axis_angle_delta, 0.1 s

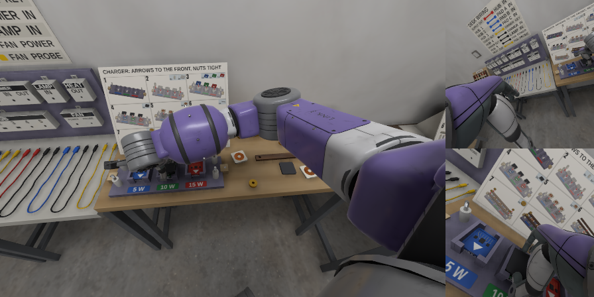R 515 -51 41, -4 1 -100, 90 -44 -4, 28, tips 16 18 108, 16 77 108, 6 45 63, -10 43 56. L 240 360 377, 0 0 -100, -100 0 0, 96, tips 15 12 123, 21 -106 124, 4 -106 125, -13 -107 122. Base. Head -32 49. Camera 149 -41 500, 56 -35 -75, -53 -85 0

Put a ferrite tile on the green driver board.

right position: 0.0 -0.1 -0.6; rotation: 0.42 -0.91 0.00 1.8; gripper: 1.3; thumb: 0.0 1.2 -0.4; index: 0.2 -1.2 -0.4; middle: 0.0 0.0 0.0; ring: 0.0 0.0 0.0
left position: 0.0 0.0 0.0
base: 0.0 0.0 0.0
head: 0.1 -0.1
